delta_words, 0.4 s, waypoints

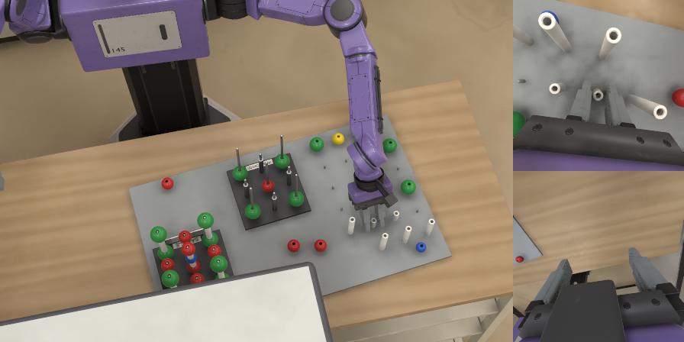R -663 1454 744, 0 100 0, -99 0 -13, 94. L 212 1713 758, 12 91 -40, -96 0 -30, 25. Base. Camera 2542, -4 88 47, 100 4 0

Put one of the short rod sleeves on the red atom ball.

R right 0 L down 2 tipaway 0 B500500500
